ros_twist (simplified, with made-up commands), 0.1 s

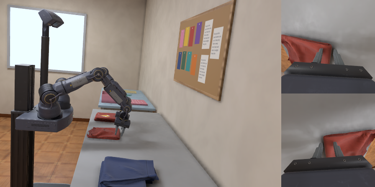R 539 -56 45, -19 17 -97, -98 0 19, 35. L 542 101 44, -19 -18 -97, 98 0 -19, 35. Base. Camera 483 -1740 642, 11 98 -16, 99 -10 10

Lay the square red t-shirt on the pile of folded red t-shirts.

right_twist: {linear: {x: -0.001, y: -0.002, z: -0.061}, angular: {x: 0.00, y: 0.00, z: 0.00}}
right_gripper: {position: 0.035}
left_twist: {linear: {x: -0.013, y: 0.000, z: -0.060}, angular: {x: 0.00, y: 0.00, z: 0.00}}
left_gripper: {position: 0.035}
cmd_vel: {linear: {x: 0.000, y: 0.000}, angular: {z: 0.00}}
